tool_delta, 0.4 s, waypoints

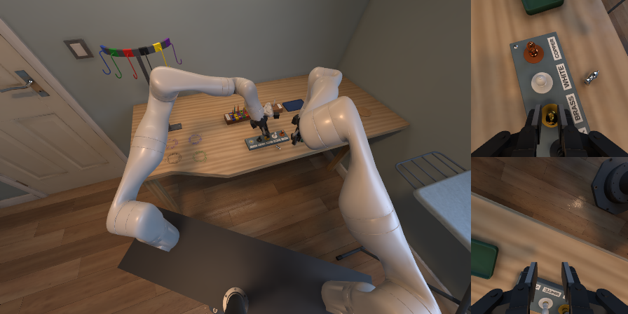R 310 611 558, 0 100 0, -75 0 -66, 30. L 178 662 651, 46 89 1, 2 0 -100, 19. Camera 717, 0 81 59, 100 0 0

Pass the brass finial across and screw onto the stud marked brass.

R500500500 L486509492499501499499
